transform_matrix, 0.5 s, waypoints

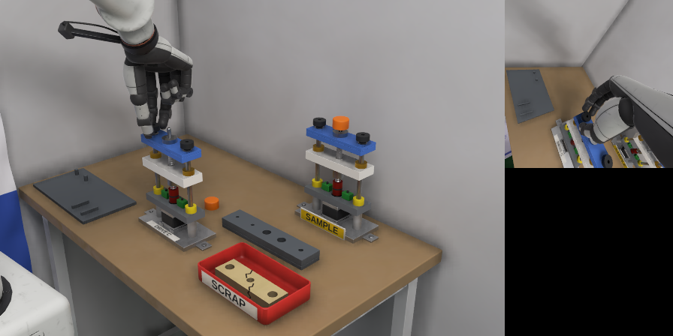R 552 151 218, 0 -1 -100, 86 50 -1, 28, tips 21 42 177, 33 91 178, 9 91 177, -14 57 94, -31 56 84. Base. Camera -166 -754 651, 67 61 -42, 66 -75 -1
matrix: -0.502 0.865 -0.004 0.552 0.865 0.502 -0.006 0.151 -0.003 -0.006 -1.000 0.218; gripper: 0.028; thumb: 0.021 0.042 0.177; index: 0.033 0.091 0.178; middle: 0.009 0.091 0.177; ring: -0.014 0.057 0.094; little: -0.031 0.056 0.084
base: 0.000 0.000 0.000

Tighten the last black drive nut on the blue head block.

matrix: -0.894 0.447 -0.002 0.555 0.447 0.894 0.002 0.151 0.003 0.001 -1.000 0.219; ring: -0.014 0.058 0.094; little: -0.030 0.056 0.084
